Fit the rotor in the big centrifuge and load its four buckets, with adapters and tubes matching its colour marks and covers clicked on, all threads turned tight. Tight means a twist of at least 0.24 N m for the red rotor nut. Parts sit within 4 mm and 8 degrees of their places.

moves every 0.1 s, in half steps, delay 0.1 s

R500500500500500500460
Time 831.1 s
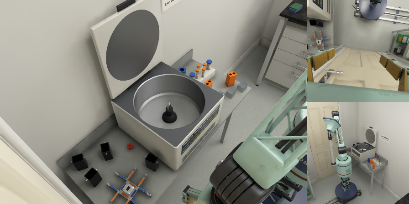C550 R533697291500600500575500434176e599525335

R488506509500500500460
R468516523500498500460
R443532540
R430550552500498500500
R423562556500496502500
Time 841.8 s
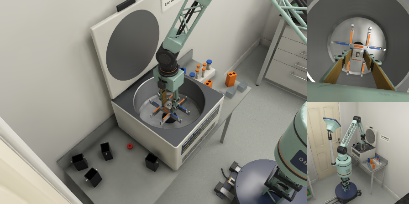C550 R504741445500600500574500433055e558553424

R493442494
R471428475
R443438452500500500509
R423450433
R418458428
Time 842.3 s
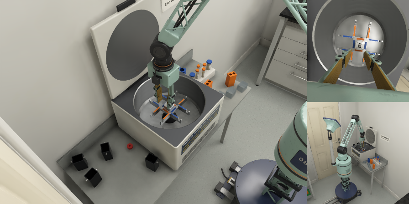C550 R497727439499600501574501433055e563547418

R415468425
R413474422498498500500
R414480420500490498500
R414488420503482497500
R412502420505476497500
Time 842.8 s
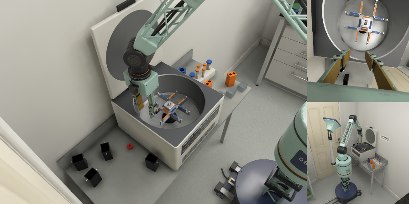C550 R475719419502600502577499436064e556550404

R415520425507474497500
R420548438509472498500
R427572452509472498500
R442594474509472498500
R457608492508472500500
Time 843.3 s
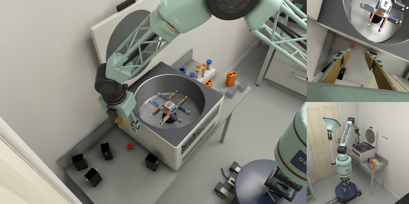C550 R454729403507599510590498456064e540566390

R470616507510474500500
R478616515510474502500
R485612519508478502500
R491604521507482504500
R495582519
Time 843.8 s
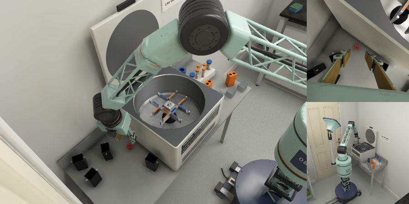C550 R448758405507598519597498476064e525589386

R499560512
R500530508499498504500
hold
hold
hold
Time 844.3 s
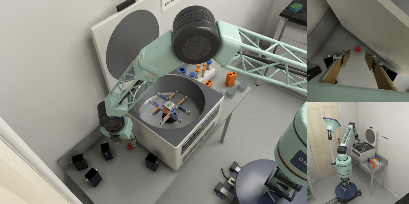C550 R447768407504598520598500480064e521597387

R503528507500500500488
R503552513
R504570517
R503566515
R503554513
